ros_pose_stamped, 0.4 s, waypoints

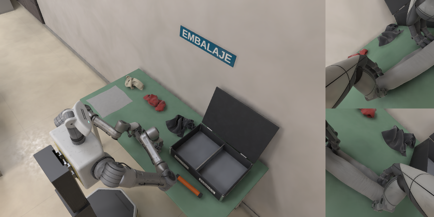R 527 -46 38, -40 -1 -92, 92 2 -40, 56, tips 13 15 134, 25 86 135, 7 87 135, -12 87 132. L 523 145 33, 7 0 -100, -100 -2 -7, 31, tips 14 -25 135, 26 -71 136, 6 -73 136, -11 -64 131. Base. Camera -128 -791 1603, 47 47 -75, 73 -69 2
right_pose: {position: {x: 0.5274, y: -0.0462, z: 0.0376}, orientation: {x: -0.683, y: -0.702, z: 0.146, w: 0.140}}
right_gripper: {position: 0.0557}
right_thumb: {thumb_x: 0.0127, thumb_y: 0.0147, thumb_z: 0.1341}
right_index: {index_x: 0.0250, index_y: 0.0864, index_z: 0.1354}
right_middle: {middle_x: 0.0065, middle_y: 0.0868, middle_z: 0.1355}
right_ring: {ring_x: -0.0118, ring_y: 0.0871, ring_z: 0.1316}
left_pose: {position: {x: 0.5227, y: 0.1449, z: 0.0334}, orientation: {x: -0.714, y: 0.699, z: -0.027, w: 0.025}}
left_gripper: {position: 0.0314}
left_thumb: {thumb_x: 0.0142, thumb_y: -0.0245, thumb_z: 0.1346}
left_index: {index_x: 0.0255, index_y: -0.0714, index_z: 0.1359}
left_middle: {middle_x: 0.0060, middle_y: -0.0729, middle_z: 0.1364}
left_ring: {ring_x: -0.0112, ring_y: -0.0637, ring_z: 0.1315}
base: {forward: 0.0000, left: 0.0000, turn_left: 0.000}

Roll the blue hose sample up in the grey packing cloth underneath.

right_pose: {position: {x: 0.5289, y: -0.0462, z: 0.0362}, orientation: {x: -0.692, y: -0.710, z: 0.097, w: 0.091}}
right_gripper: {position: 0.0556}
right_thumb: {thumb_x: 0.0126, thumb_y: 0.0145, thumb_z: 0.1342}
right_index: {index_x: 0.0249, index_y: 0.0866, index_z: 0.1354}
right_middle: {middle_x: 0.0065, middle_y: 0.0864, middle_z: 0.1355}
right_ring: {ring_x: -0.0117, ring_y: 0.0873, ring_z: 0.1317}
left_pose: {position: {x: 0.5262, y: 0.1448, z: 0.0349}, orientation: {x: -0.714, y: 0.698, z: 0.033, w: -0.035}}
left_gripper: {position: 0.0166}
left_thumb: {thumb_x: 0.0170, thumb_y: -0.0513, thumb_z: 0.1274}
left_index: {index_x: 0.0235, index_y: -0.0562, index_z: 0.1313}
left_middle: {middle_x: 0.0058, middle_y: -0.0626, middle_z: 0.1329}
left_ring: {ring_x: -0.0112, ring_y: -0.0636, ring_z: 0.1315}
base: {forward: -0.0001, left: 0.0000, turn_left: 0.000}
